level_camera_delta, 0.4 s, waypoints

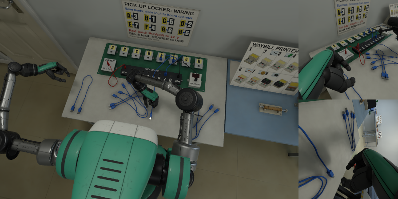R 8 966 285, -7 81 -58, 100 2 -9, 13, tips 15 27 124, 15 66 125, 7 43 74, -10 41 66, -21 39 60. L -456 846 412, 53 79 -29, -53 5 -84, 9, tips 15 -29 124, 15 -64 126, 7 -43 74, -10 -40 66, -21 -39 59. Base. Camera 1061, 0 95 32, 100 0 0

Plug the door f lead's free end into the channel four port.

R498538484495505498500t500500500i500500500r500500500l500500500 L500500500500500500501t500500500i501499500m500500500r500500500l501500500 B500500500
